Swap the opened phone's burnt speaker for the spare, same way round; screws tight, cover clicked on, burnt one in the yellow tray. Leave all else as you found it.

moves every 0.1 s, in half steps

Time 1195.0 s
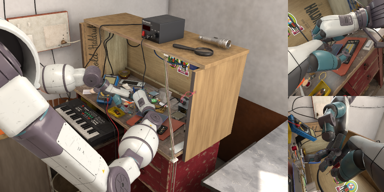C528 R509676575532529590441431543000t522543653i525570655m509556579e475665409 L479694561516598492405514473039t587404615i532338633m504351653e331648553

Lt486468477i506489490m503465479
Rt501510497i500492498 Lt490487489i501499500m501493494
Lt497507504i493526520m499525515
Lt495526515i488564533m499583519
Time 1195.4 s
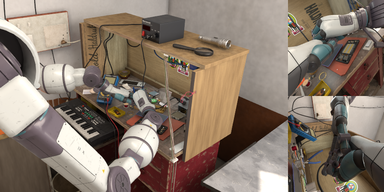C528 R509676575532529590441432543000t522543653i524570655m509556579e475665409 L479694561516598492405514474028t575373591i536330627m506318634e331648553

Lt482544516i492596524m501617479
Lt466553505i498580507m503592445
Lt465545497i500543497m502541447
Lt477527494i499511498m501508475
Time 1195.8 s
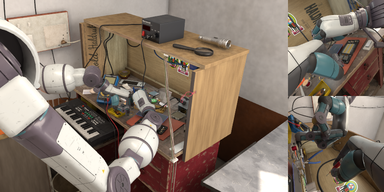C528 R509676575532529590441431543000t522543653i524570655m509556579e475665409 L479694561516598492405514474000t549424607i526430656m507443608e331648553

Li500502499m501502492
Lt496503496i500502500m500500497
L510504505501494494500t498501498i501505499
L528512518506484487500t498501498i501504499
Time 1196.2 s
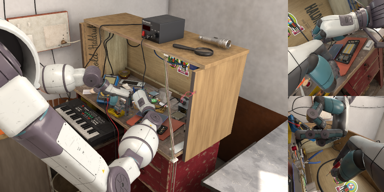C528 R509676575532529590441431543000t522543653i524570655m509556579e475665409 L479694561517598492405514473000t532444603i525435655m508446593e331648552

L541520523509478480500t498501497i501505499
L545524526511476476500i500502499
L535526518509482480500i500502499
L517532508505490490500i500501500
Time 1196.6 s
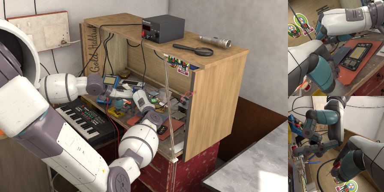C528 R509676575532529590441431543000t522543653i524570655m509556579e475665409 L488699566531595501413529460000t530445600i526440654m508446593e335658542

L505526504
L500520500
L500510500
hold
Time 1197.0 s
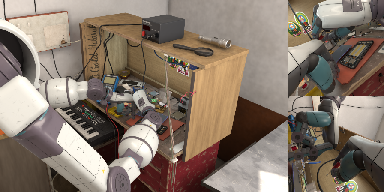C528 R509676575532529590441432543000t522543653i524570655m509556579e475665409 L489703567533594502414531459000t530445600i526440654m508446593e336660539

L500500500
hold
hold
L497502499
L496502498
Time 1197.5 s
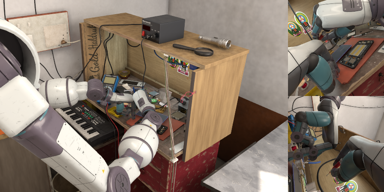C528 R509676575532529590441431543000t522543653i524570655m509556579e475665409 L489703567533594502414531459000t530445600i526440654m508446593e335660539

L496502498
L498500497
hold
L497500499
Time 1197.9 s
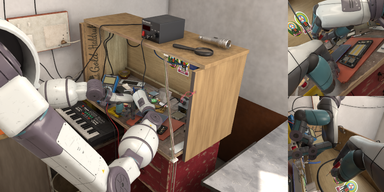C528 R509676575532529590441431543000t522543653i524570655m509556579e475665409 L488703566533594502414531459000t530445600i526440654m508446593e335660538

L497500499
hold
L499500498
hold
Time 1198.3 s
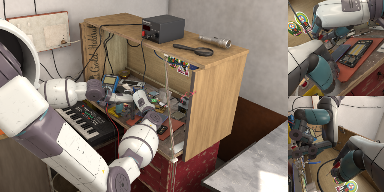C528 R509676575532529590441431543000t522543653i524570655m509556579e475665409 L488703566533594502414531459000t530445600i526440654m508446593e334660538

hold
hold
hold
L500498500
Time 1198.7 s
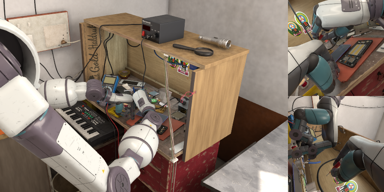C528 R509676575532529590441431543000t522543653i524570655m509556579e475665409 L488703566533594502414531459000t530445600i526440654m508446593e334660538

L497498499
hold
hold
Rt501508498i502490497
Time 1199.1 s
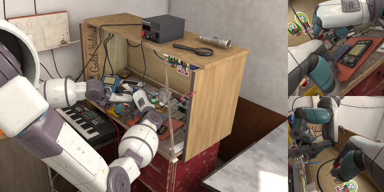C528 R509676575532529590441431543000t522543653i524570655m509556579e475665409 L488703566533594502414531459000t530445600i526440654m508446593e334660538

hold
hold
hold
hold
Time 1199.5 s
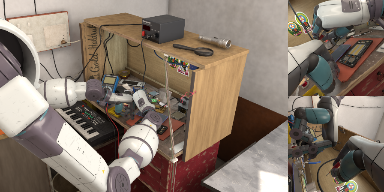C528 R509676575532529590441431543000t522543653i525570655m509556579e475665409 L488703566533594502414531459000t530445600i526440654m508446593e334660538

hold
hold
hold
hold
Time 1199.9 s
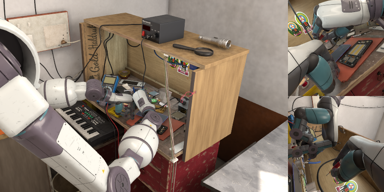C528 R509676575532529590441431543000t522543653i525570655m509556579e475665409 L488703566533594502414531459000t530445600i526440654m508446593e334660538

L499500498
hold
hold
hold
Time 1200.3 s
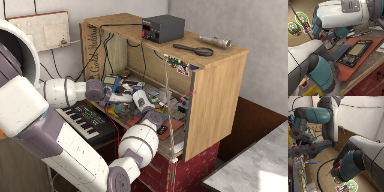C528 R509676575532529590441431543000t522543653i525570655m509556579e475665409 L487703566533594502414531459000t530445600i526440654m508446593e334660538

L499500498
hold
hold
hold
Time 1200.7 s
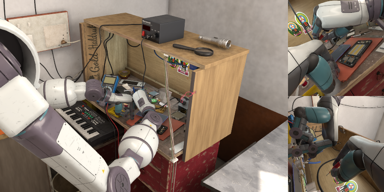C528 R509676575532529590441431543000t522543653i525570655m509556579e475665409 L487703565533594502414531459000t530445600i526440654m508446593e334660538

hold
hold
L497500499
hold
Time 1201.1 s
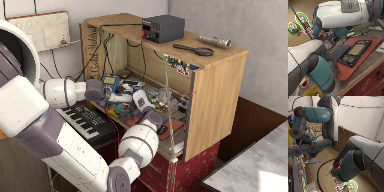C528 R509676575532529590441431543000t522543653i525570655m509556579e475665409 L487703565533594502414531459000t530445600i526440654m508446593e333660538

hold
hold
hold
hold
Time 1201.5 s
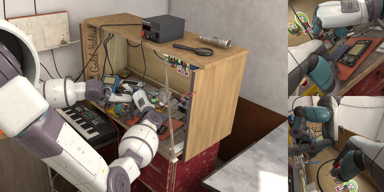C528 R509676575532529590441431543000t522543653i525570655m509556579e475665409 L487703565533594502414531459000t530445600i526440654m508446593e333660538

L499500498
L498500497
Li500501500
hold
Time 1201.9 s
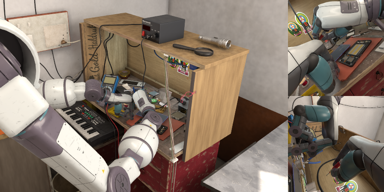C528 R509676575532529590441431543000t522543653i525570655m509556579e475665409 L487703565533594502414531459000t530445600i526440654m508446593e333660538

Li500502499
hold
hold
hold
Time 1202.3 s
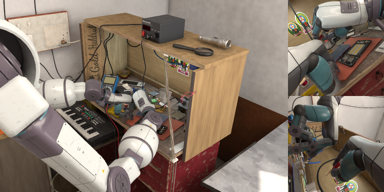C528 R509676575532529590441431543000t522543653i525570655m509556579e475665409 L487703565533594502414531459000t530446600i526441653m508446593e333660538

Li500499500
hold
L497500499
hold
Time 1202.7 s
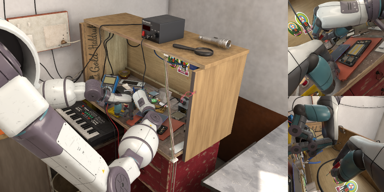C528 R509676575532529590441431543000t522543653i525570655m509556579e475665409 L486703565533594502414531459000t530446600i526441653m508446593e333660538

Rt502509497i501492497 Li500498501
hold
Li499499500
hold
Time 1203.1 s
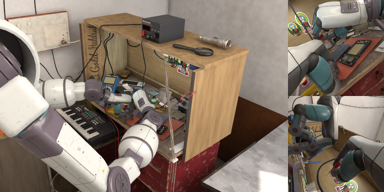C528 R509676575532529590441431543000t522543653i525570655m509556579e475665409 L486703565533594502414531459000t530446600i526440654m508446593e333660538

hold
hold
hold
hold
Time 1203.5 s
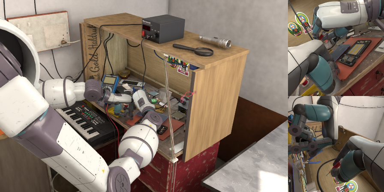C528 R509676575532529590441431543000t522543653i525570655m509556579e475665409 L486703565533594502414531459000t530446600i526440654m508446593e333660538

L500498500
L499498498
hold
Li500499500
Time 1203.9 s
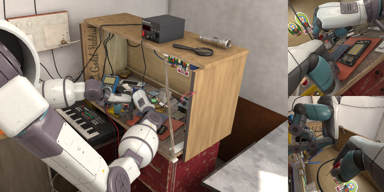C528 R509676575532529590441431543000t522543653i525570655m509556579e475665409 L486702565533594502414531459000t530446600i526440654m508446593e332660538

hold
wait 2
L500498500
L501494502
L506494506
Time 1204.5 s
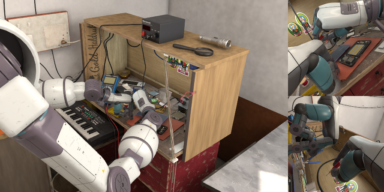C528 R509676575532529590441431543000t522543653i525570655m509556579e475665409 L486702565533594502414531459000t530446600i526441653m508446593e332660538

L510496508e511494510
L509498506e508496509
Le503498505
hold
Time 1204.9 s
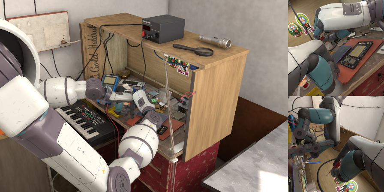C528 R509676575532529590441431543000t522543653i525570655m509556579e475666409 L488701566533594502414531459000t530446600i526441653m508446593e334660539

hold
hold
hold
L498504504
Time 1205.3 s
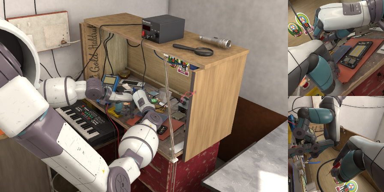C528 R509676575532529590441431543000t522543653i525570655m509556579e475666409 L488701566533594502414531459000t530446600i526441653m508446593e334660539

L495506510
L494508509
L498508504
hold
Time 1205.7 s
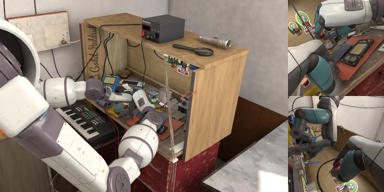C528 R509676575532529590441432543000t522543653i525570655m509556579e475666409 L487703567533594502414531459000t530446600i526441653m508446593e333659540

L501502497
hold
hold
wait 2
L499500498
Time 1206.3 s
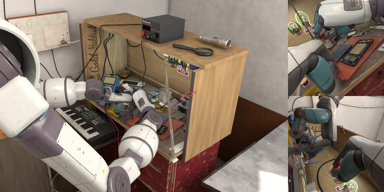C528 R509676575532529590441432543000t522543653i525570655m509556579e475666409 L487703567533594502414531459000t530446600i526441653m508446593e333659539

L498500497
hold
hold
hold
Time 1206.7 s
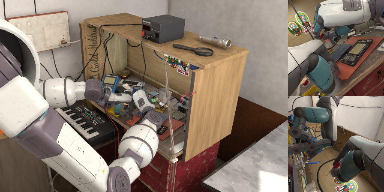C528 R509676575532529590441431543000t522543653i525570655m509556579e475666409 L486703567533594502414531459000t530446600i526441653m508446593e333660539

L500500500
hold
hold
hold
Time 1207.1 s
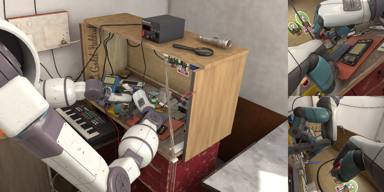C528 R509676575532529590441431543000t522543653i525570655m509556579e475666409 L486703567533594502414531459000t530446600i526441653m508446593e333660539

hold
hold
hold
hold
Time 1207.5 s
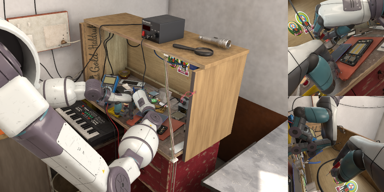C528 R509676575532529590441431543000t522543653i525570655m509556579e475666409 L486703567533594502414531459000t530446600i526441653m508446593e333660539

hold
hold
hold
hold
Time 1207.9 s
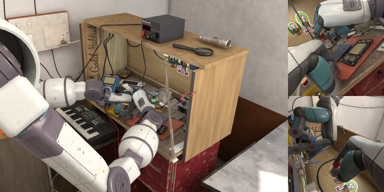C528 R509676575532529590441431543000t522543653i525570655m509556579e475666409 L486703567533594502414531459000t530446600i526441653m508446593e333660539

hold
hold
hold
hold
